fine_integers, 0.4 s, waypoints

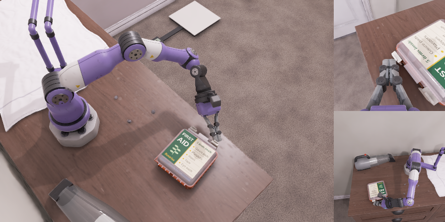R 426 -148 44, 11 -81 -57, -99 -14 0, 0. Camera 192 -551 861, 11 54 -84, 98 -20 0
42551,-14757,4418,17736,-15444,9217,0

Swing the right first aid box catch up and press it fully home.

42263,-15097,4818,17712,-15442,9219,0
